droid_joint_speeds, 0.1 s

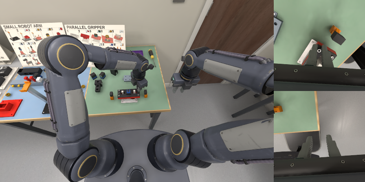R joints 14 1 18 119 -23 63 15, 337 -249 172, 0 0 -100, 0 -100 0, 32. L joints -30 48 8 93 -27 55 -7, 428 -45 76, 0 0 -100, -88 -47 0, 10. Torso joints 431. Base. Head -4 58. Camera 41 -6 670, 53 -4 -85, -7 -100 0

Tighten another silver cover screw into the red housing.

[0.00, 0.00, 0.00, 0.00, 0.00, 0.00, 0.00, 0.71, 0.00, 0.00, 0.00, 0.00, 0.00, 0.00, 0.00, 0.78, 0.000, 0.000, 0.000, 0.00, 0.00, 0.00]
